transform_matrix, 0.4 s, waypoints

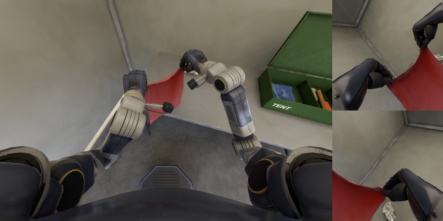R 558 -78 363, 57 30 -77, 68 36 64, 0, tips 16 41 125, 20 52 126, 4 49 127, -13 47 121, -27 49 109. L 443 92 361, 64 4 -77, -76 -5 -64, 0, tips 15 -43 126, 21 -55 126, 4 -52 128, -12 -47 122, -28 -49 109. Base. Head 0 57. Camera 103 0 688, 54 0 -84, 0 -100 0
right matrix: -0.470 0.677 0.567 0.558 0.883 0.361 0.300 -0.078 -0.001 0.641 -0.767 0.363; gripper: 0.000; thumb: 0.016 0.041 0.125; index: 0.020 0.052 0.126; middle: 0.004 0.049 0.127; ring: -0.013 0.047 0.121; little: -0.027 0.049 0.109
left matrix: 0.068 -0.764 0.642 0.443 -0.998 -0.053 0.042 0.092 0.002 -0.643 -0.765 0.361; gripper: 0.000; thumb: 0.015 -0.043 0.126; index: 0.021 -0.055 0.126; middle: 0.004 -0.052 0.128; ring: -0.012 -0.047 0.122; little: -0.028 -0.049 0.109
base: 0.000 0.000 0.000
head: 0.000 0.996

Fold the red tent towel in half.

right matrix: -0.470 0.677 0.567 0.558 0.883 0.361 0.301 -0.078 -0.001 0.642 -0.767 0.363; thumb: 0.017 0.062 0.117; index: 0.020 0.040 0.122; middle: 0.005 0.041 0.123; little: -0.028 0.050 0.109
left matrix: 0.068 -0.764 0.642 0.443 -0.998 -0.053 0.043 0.092 0.001 -0.643 -0.766 0.361; thumb: 0.017 -0.067 0.116; index: 0.020 -0.041 0.121; middle: 0.005 -0.042 0.122
base: -0.011 -0.125 0.122
head: 0.003 0.994
